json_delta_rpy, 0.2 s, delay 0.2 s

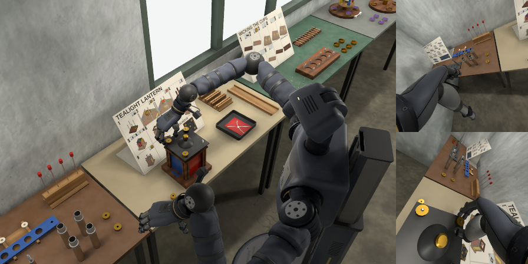R 597 -134 188, 0 -1 -100, 70 71 -1, 28, tips 15 25 124, 24 68 125, 6 68 125, -10 41 65, -21 40 59. L 442 343 348, 0 0 -100, -100 0 0, 96, tips 15 12 123, 21 -106 124, 4 -106 125, -13 -107 122, -28 -104 102. Base. Camera 205 870 1287, 18 -69 -70, -97 -26 0

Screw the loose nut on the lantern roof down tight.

{"right": {"position": {"x": 0.0, "y": -1.3, "z": 0.5}, "rotation": {"roll": -0.2, "pitch": 0.0, "yaw": 19.9}}}
